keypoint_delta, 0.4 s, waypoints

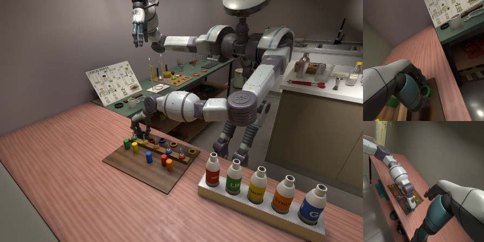R -229 161 1161, 0 100 0, -11 0 -99, 119, tips 21 -14 152, 30 130 154, 6 130 155. L -261 642 938, 0 100 -1, 95 0 -31, 31, tips 21 -31 153, 34 -83 155, 9 -82 154. Base. Camera 677, -2 52 85, 100 4 0

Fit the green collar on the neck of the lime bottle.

R500500499502499502501501502t500500500i500500500 L547447479485500504514500494t501489498i499507499m499504499 B499500500
